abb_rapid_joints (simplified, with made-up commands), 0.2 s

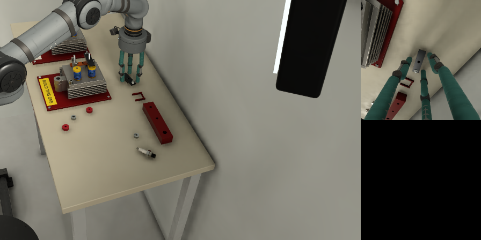R joints -6 -20 67 48 -22 77 23, 667 243 874, 0 0 -100, 31 95 0, 52. Torso joints 781. Base. Camera 224 -830 1808, 40 59 -70, 89 -42 15
MoveAbsJ [-6.2,-20.4,67.4,47.5,-21.7,77.0,22.7], v10, fine, tool0;
g_MoveTo 51.8;
Set_torso [780.6];
Set_base [0.0,0.0,0.0];

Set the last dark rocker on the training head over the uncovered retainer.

MoveAbsJ [-6.1,-20.6,68.0,47.7,-21.3,76.1,23.2], v40, fine, tool0;
g_MoveTo 24.8;
Set_base [0.0,-0.1,0.0];
